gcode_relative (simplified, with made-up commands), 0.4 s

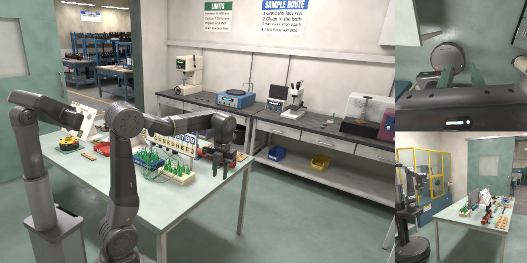R 401 -242 402, 0 0 -100, 0 -100 0, 34. Base. Camera -457 -591 948, 82 44 -36, 49 -87 4

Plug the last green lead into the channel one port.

G91 G1 X-1.2 Y3.2 Z1.0 A-0.1 B-0.1 C0.0 S33.9
M100 (base) 6.4 -15.1 1.1
